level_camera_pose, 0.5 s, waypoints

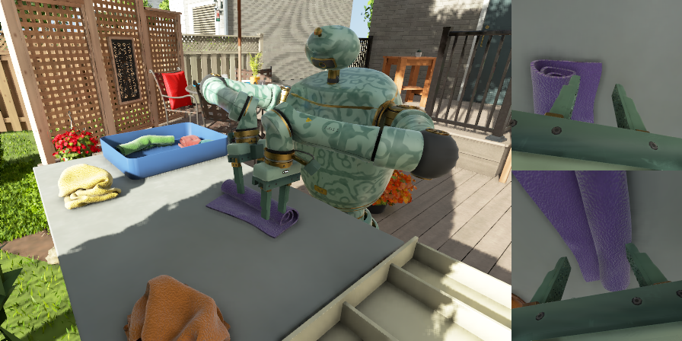R -7 356 732, 11 97 -22, 70 8 71, 75. L 46 363 611, -5 100 -5, -75 -7 -65, 44. Base. Camera 1232, 0 39 92, 100 -1 0
R498589433511597478570508571075 L512591403495600495425493435044 B500500500

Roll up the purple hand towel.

R490589441495598482565517574064 L512590410487599490422484439053
